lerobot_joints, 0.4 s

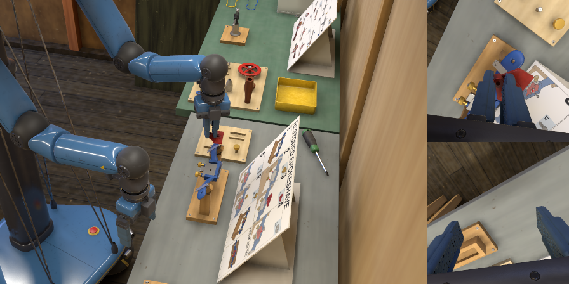R joints -1 31 74 0 -105 1, 613 -210 132, 0 0 -100, 0 100 0, 94. L joints -5 32 81 0 -113 -43, 607 167 180, -1 0 -100, 75 67 0, 13. Torso joints 791. Base. Camera 1166 -887 1157, -35 68 -65, 87 49 4
{"right_j1.pos": -0.6, "right_j2.pos": 30.6, "right_j3.pos": 73.9, "right_j4.pos": -0.1, "right_j5.pos": -104.5, "right_j6.pos": 0.6, "right_grip.pos": 100, "left_j1.pos": -5.3, "left_j2.pos": 31.7, "left_j3.pos": 80.8, "left_j4.pos": -0.2, "left_j5.pos": -112.8, "left_j6.pos": -42.9, "left_grip.pos": 14, "t1.pos": 790.7, "forward.pos": 0.0, "left.pos": 0.0, "turn_left.pos": 0.0}

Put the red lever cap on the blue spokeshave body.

{"right_j1.pos": -0.7, "right_j2.pos": 30.6, "right_j3.pos": 74.0, "right_j4.pos": 0.0, "right_j5.pos": -104.5, "right_j6.pos": 0.7, "right_grip.pos": 100, "left_j1.pos": -13.2, "left_j2.pos": 37.4, "left_j3.pos": 67.1, "left_j4.pos": -0.4, "left_j5.pos": -104.3, "left_j6.pos": -37.1, "left_grip.pos": 9, "t1.pos": 790.7, "forward.pos": -0.1, "left.pos": 0.0, "turn_left.pos": 0.0}
